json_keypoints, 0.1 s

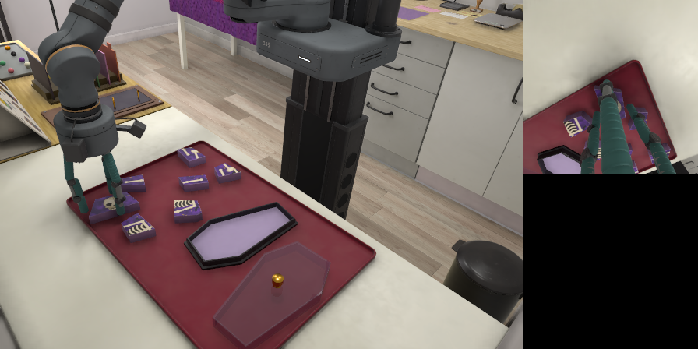R 660 36 34, 0 0 -100, 27 -96 0, 69. Camera 874 706 585, -56 -57 -60, -73 68 4
{"arm": {"points": [660.0, 36.1, 153.9, 648.0, 79.2, 34.0, 671.7, -6.5, 33.8]}}

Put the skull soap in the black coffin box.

{"arm": {"points": [659.8, 36.1, 152.8, 650.6, 70.2, 32.9, 669.2, 2.8, 32.7]}}
